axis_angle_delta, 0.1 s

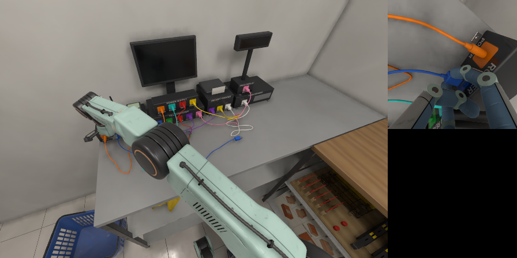R 636 364 43, 30 -1 -95, 95 1 30, 22, tips 0 29 102, 14 -3 144, -14 -4 143. Base. Head -21 47. Camera 56 182 603, 64 -24 -73, -35 -94 0

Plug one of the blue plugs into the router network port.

position: 0.6 0.1 0.2; rotation: -0.11 -0.99 0.00 2.1; gripper: 0.8; thumb: 0.0 0.0 0.0; index: -2.4 -0.1 -1.3; middle: 2.4 0.1 -1.2
base: 0.0 0.0 0.0
